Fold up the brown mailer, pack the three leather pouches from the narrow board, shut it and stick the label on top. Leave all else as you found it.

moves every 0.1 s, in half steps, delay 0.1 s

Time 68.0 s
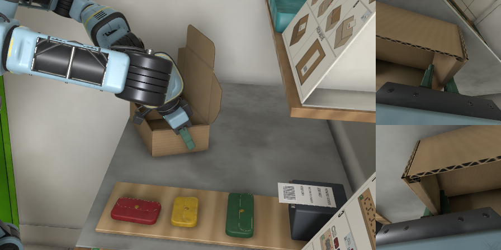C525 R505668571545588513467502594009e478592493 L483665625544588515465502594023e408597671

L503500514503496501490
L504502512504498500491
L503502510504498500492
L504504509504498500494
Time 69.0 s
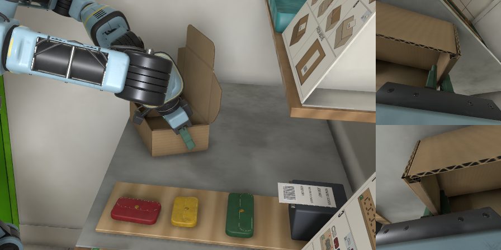C525 R505668572545588513467502594009e478592493 L483664627544588516465500594009e407596671

L504532503
L502542504
L502552504
L501556502
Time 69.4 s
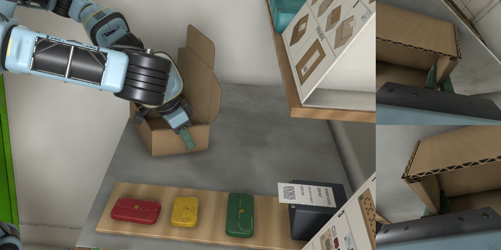C525 R505668572545588513467502594009e478592493 L483665627544588517465500594010e407597671

L499548503
hold
hold
hold
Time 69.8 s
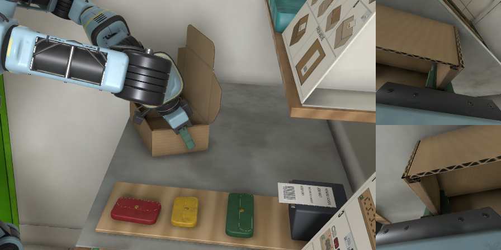C525 R505668572545588513467502594009e478592493 L483668627544588516465500594009e407598671

hold
R505504502500500500500 L505504502500500500500
hold
hold
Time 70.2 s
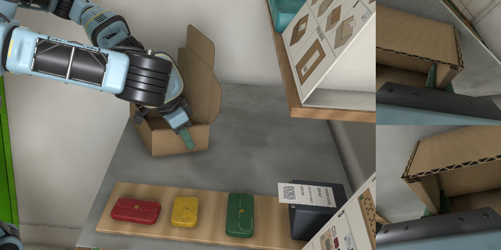C525 R505668572544589514467502594009e478592493 L483668627544589516465500594009e407598671

hold
hold
R500500500500500500500 L500500500500500500500
hold
